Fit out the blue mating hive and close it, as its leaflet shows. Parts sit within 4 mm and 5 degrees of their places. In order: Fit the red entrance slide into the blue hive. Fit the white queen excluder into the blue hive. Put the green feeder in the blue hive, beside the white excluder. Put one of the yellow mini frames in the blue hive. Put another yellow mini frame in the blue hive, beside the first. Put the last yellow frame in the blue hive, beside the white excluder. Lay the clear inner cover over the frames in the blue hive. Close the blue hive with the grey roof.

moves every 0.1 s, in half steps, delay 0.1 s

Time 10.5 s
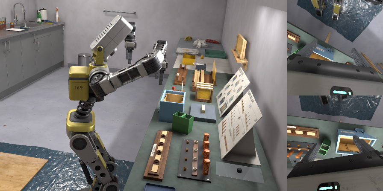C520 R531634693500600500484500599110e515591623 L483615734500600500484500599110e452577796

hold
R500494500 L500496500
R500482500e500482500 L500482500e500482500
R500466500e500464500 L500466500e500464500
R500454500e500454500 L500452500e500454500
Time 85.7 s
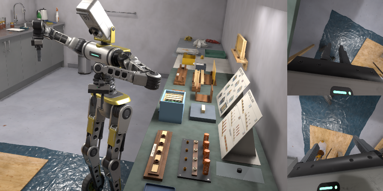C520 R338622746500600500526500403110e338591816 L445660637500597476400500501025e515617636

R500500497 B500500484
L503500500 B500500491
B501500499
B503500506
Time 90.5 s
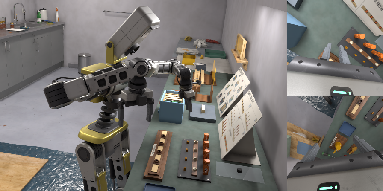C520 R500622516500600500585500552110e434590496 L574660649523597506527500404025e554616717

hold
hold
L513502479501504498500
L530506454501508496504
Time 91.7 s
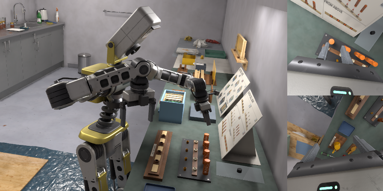C520 R500622516500600500585500552110e435590496 L598664609536593502503500400037e572629679

L560510401498518490500
L563510401498518490505
L562510400498518490500
L560512401498518487504
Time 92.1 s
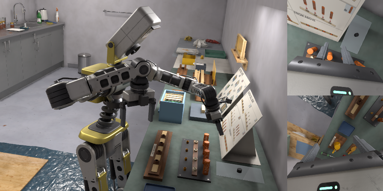C520 R500622516500600500585500552110e435590496 L610666591541591497492500400042e574629660

L559520406496522486500
L555532413496524486500
L546550426497516492500
L536568441
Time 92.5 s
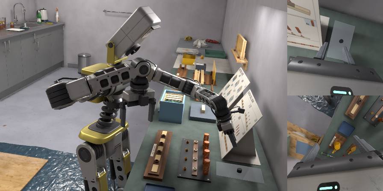C520 R500622516500600500585500552110e435590496 L621672571547587489477501403046e571628643

L525578463
L514576481
L508558494
L503536497498500499500
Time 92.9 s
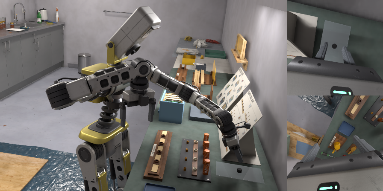C520 R500622516500600500585500552110e435590496 L625688564547587488476500403046e566632634

L501516498
hold
hold
hold
hold
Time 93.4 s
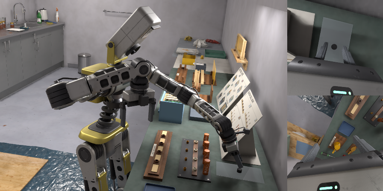C520 R500622516500600500585500552110e435590496 L626691564548587488476500403046e565633633

hold
hold
hold
L502500501
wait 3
L503518500
L504534498501498498500
L503540497
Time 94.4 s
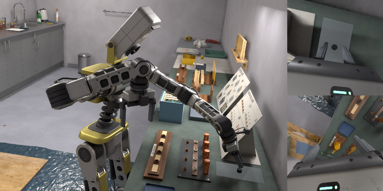C520 R500622516500600500585500552110e435590496 L626694564548587489477500403046e564634632

L500532497
L499522502
R500500500 L500512500
hold
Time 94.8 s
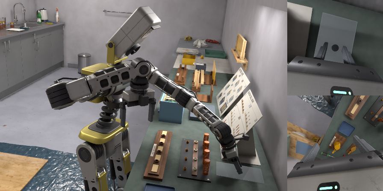C520 R500622516500600500585500552110e435590496 L626699564549587489477501403046e562636629

hold
hold
L500500500498500499460
L500500500500500500460
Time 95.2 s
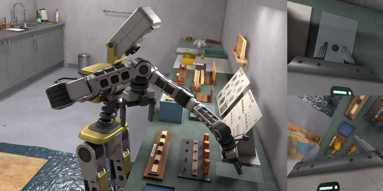C520 R500622516500600500585500552110e435590496 L626699564549586488477500403021e562636630

L500500500500500500468
hold
L502488501
L500470500
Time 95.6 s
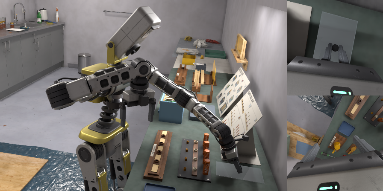C520 R500622516500600500585500552110e435590496 L627698564549586489477500403021e562636630

L498444499
L494422500500502500500
L490406502500508500500
L480402504502514501500
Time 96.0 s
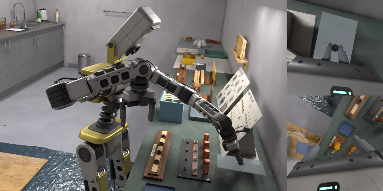C520 R500622516500600500585500552110e435590496 L625683564549586487474500403021e567631636

L472406507502520501500
L463416512500526500500
L457430521499530502500
L454440531500532503500
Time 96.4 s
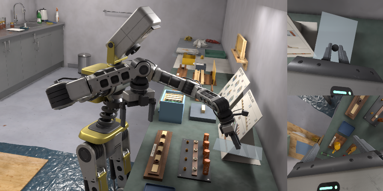C520 R500622516500600500585500552110e435590496 L617664568545587477455500411021e573626647

L452448543502534501500
L450454554502536501500
L449460570500536503500
L449466583500536503500
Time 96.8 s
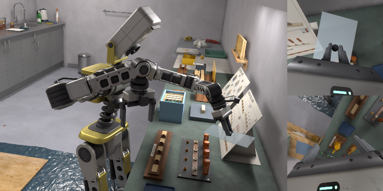C520 R500622516500600500585500552110e435590496 L606654580537587467434500425021e575623665

L451472592502536501500
L454478595502534501500
L457486598500532500500
L460494600500530500500
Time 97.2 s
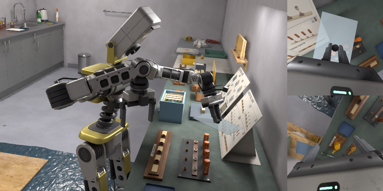C520 R500622516500600500585500552110e435591496 L598650598529587460419501441021e571621689

L463500603499528502500
L464502604499524502500
L466504606500522500500
L468504605500520500500
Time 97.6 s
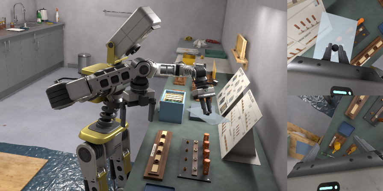C520 R500622516500600500585500552110e435591496 L590650621522587455410501457021e558616713

L470504604499520502500
L468502605499520502500
L468502605500520500500
L468502605500520500500e395440546
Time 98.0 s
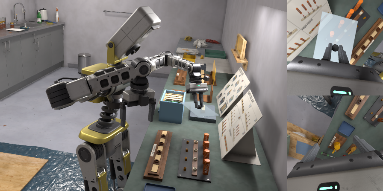C520 R500622516500600500585500552110e435590496 L582651646514586452404500473021e536602730

L468504605500520500500
L470502607500518500500
L469504608503518500500
L467504607500520500500
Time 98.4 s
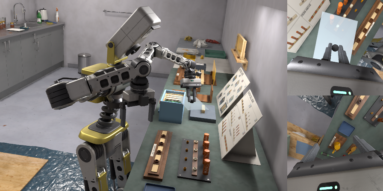C520 R500622516500600500585500552110e435591496 L576651669507586450401500486021e515593736

L468504605500520500500
L468504605500520500500
L468506605503520500500
L468506605503520500500e459508501
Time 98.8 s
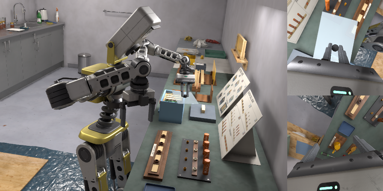C520 R500622516500600500585500552110e435590496 L570652689501586449400500498021e501591737

L468508605502520501500
L468510605500520500500
L471512597500518500500
L476512585503516500500
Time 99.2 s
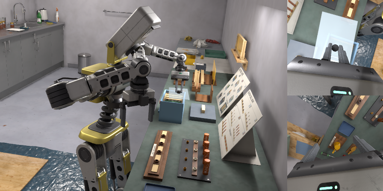C520 R500622516500600500585500552110e435590496 L563654713494586449401500513021e496593737

L481512566503512500500
L487514548502510501500
L490514529
L497508513
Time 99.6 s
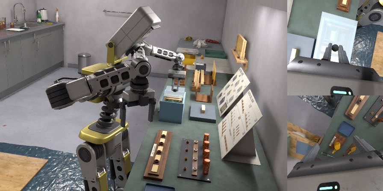C520 R500622516500600500585500552110e435590496 L560657722490586450402500519021e496593737

L499504504
L500500503
hold
hold
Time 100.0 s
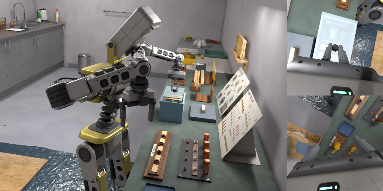C520 R500622516500600500585500552110e435590496 L560657723490586451402500519021e496593737

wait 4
L498500499
hold
hold
hold
L499518502500502497500
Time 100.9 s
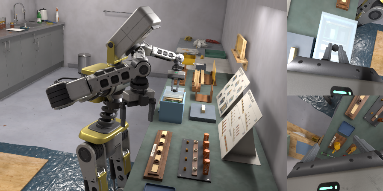C520 R500622516500600500585500552110e435590496 L560658722490586451402500519021e496593737

L497536500500504497500
L497540500
L499532502
L502528501
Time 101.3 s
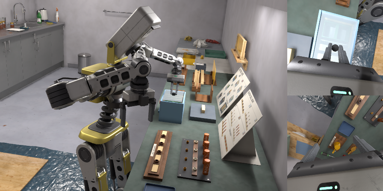C520 R500622516500600500585500552110e435590496 L559665723490586451402501521021e497595737

L500526500
L500520500
L500510500
hold
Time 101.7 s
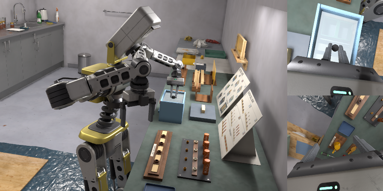C520 R500622516500600500585500552110e435590496 L560669723491587451402501520021e498596738

hold
hold
L500500500500500500513
hold
hold
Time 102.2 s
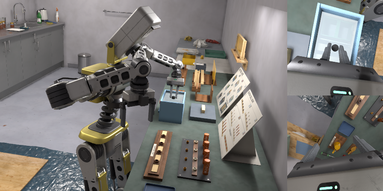C520 R500622516500600500585500552110e435590496 L560669723491587451402501520034e498596738

hold
L500488500
L500468500
L510450501
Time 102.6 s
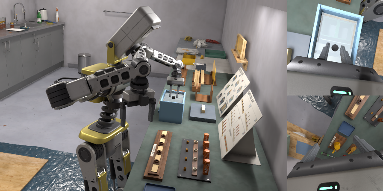C520 R500622516500600500585500552110e435590496 L560665723491587451402501521034e498595737

L530440505503500500500e511494499
L553454512510500498503e536502502
L573486519522500496500
L589510523529498494503
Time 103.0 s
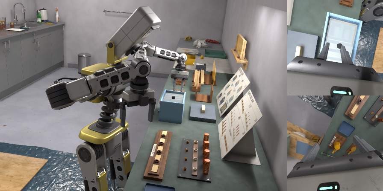C520 R500622516500600500585500552110e435590496 L570658725492591458402501521037e504595737

L598520525529498494500
L604522527529500494503
L607524527529500494500
L602526526531498495500
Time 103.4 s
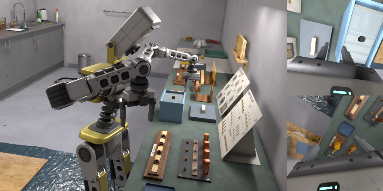C520 R500622516500600500585500552110e435590496 L594663731496598481402500520042e523598735

L595528525532498494500
L584536523529500494504
L571550520521500494500
L553562515514500496500
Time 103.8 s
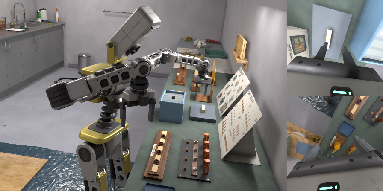C520 R500622516500600500585500552110e435590496 L611672735500600498402500519046e539605729

L533566511
L516556506
L506536502
L500516500
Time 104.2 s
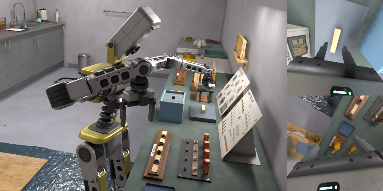C520 R500622516500600500585500552110e435590496 L614681736500600500402500519046e545610725

L500504500
hold
hold
L500500500
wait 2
L500522500
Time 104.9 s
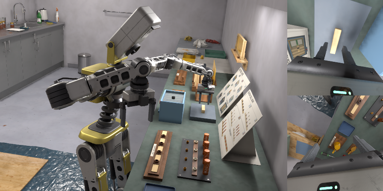C520 R500622516500600500585500552110e435590496 L614682736501600500402501519046e544610725

L499542502500498500500
L500550500
L502542501
L500530500
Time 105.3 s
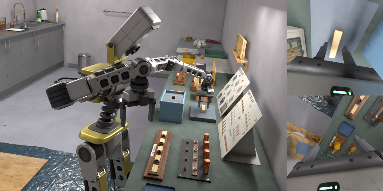C520 R500622516500600500585500552110e435590496 L614692736500600500402500519046e547613724

L500514500
hold
L500500500
L500500500500500500460
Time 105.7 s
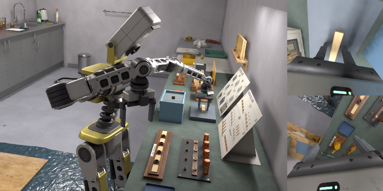C520 R500622516500600500585500552110e435590496 L614693736500600500402500519046e547614723

L500500500500500500460
L500500500500500500471
hold
L500498500
L500480500
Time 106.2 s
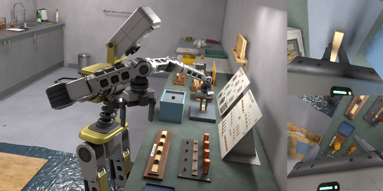C520 R500622516500600500585500552110e435590496 L614693736500600500402500519022e547614723

L500458500
L500432500
L498410499
L496398499
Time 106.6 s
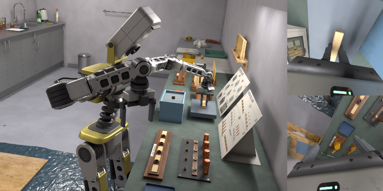C520 R500622516500600500585500552110e435590496 L614680736500600500402500519022e544609726

L489394498
L471398493
L450406490e447474530
L427426483e426470533
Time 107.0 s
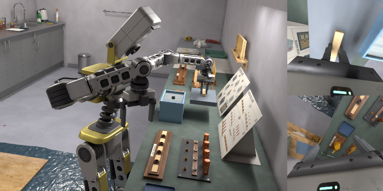C520 R500622516500600500585500552110e435590496 L606656735501600501402501519022e536604731

L409448479
R500500500 L399470475
L396484473
L395490471
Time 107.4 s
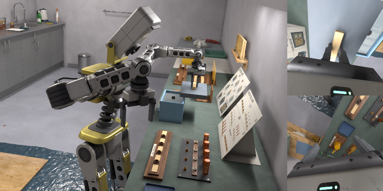C520 R500622516500600500585500552110e435590496 L585650730501600501402501519022e515596737

R498500499 L393492473497502500500
L393494473e398486498
L399500475e406492492
R500500500 L427516481e433498491
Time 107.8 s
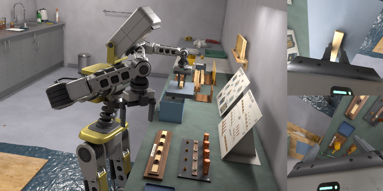C520 R500622516500600500585500552110e435591496 L566650725501600500402501520022e494592737

L457530489
L481528494
L494516498
R500500500 L500506500
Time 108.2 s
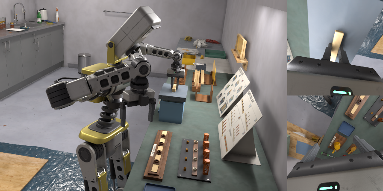C520 R500622516500600500585500552110e434590496 L560655724501600500402501519022e488593736

hold
hold
hold
hold
L500508497502500501500
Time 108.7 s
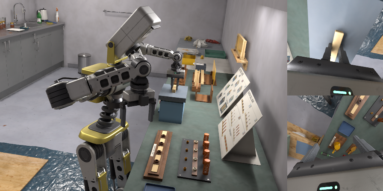C520 R500622516500600500585500552110e435590496 L560655724501600500402501520022e488593736

L501518496
L500522497
L500520500
L500518500
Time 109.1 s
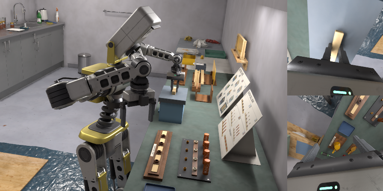C520 R500622516500600500585500552110e435590496 L560660724500600500402500520022e490593736

L500516500
L500512500
hold
L500500500
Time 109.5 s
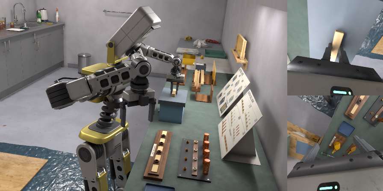C520 R500622516500600500585500552110e435590496 L560663724500600500402500519022e490593736

hold
hold
L500502500500500500514
hold
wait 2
